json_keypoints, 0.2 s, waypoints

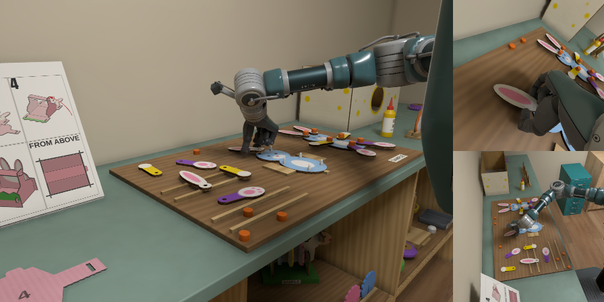R 641 -281 20, 17 2 -99, 22 -97 2, 16, tips 17 24 107, 17 66 108, 6 45 63, -10 43 57, -22 42 51. Base. Camera 19 417 312, 69 -66 -30, -69 -72 1
{"arm": {"points": [620.5, -284.0, 138.5, 636.6, -263.7, 19.9, 644.8, -299.1, 20.5], "thumb": [17.3, 24.2, 107.2], "index": [17.5, 66.3, 108.5], "middle": [6.1, 44.7, 63.5], "ring": [-9.8, 42.7, 56.7], "little": [-21.8, 41.9, 51.4]}, "base": [0.0, 0.0, 0.000]}

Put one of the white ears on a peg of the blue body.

{"arm": {"points": [621.0, -284.0, 139.6, 636.7, -261.8, 21.0, 645.7, -301.0, 21.7], "thumb": [16.4, 22.1, 107.0], "index": [16.5, 69.3, 108.5], "middle": [6.1, 44.7, 63.4], "ring": [-9.9, 42.8, 56.5], "little": [-21.3, 41.7, 52.0]}, "base": [-0.1, -0.1, 0.000]}
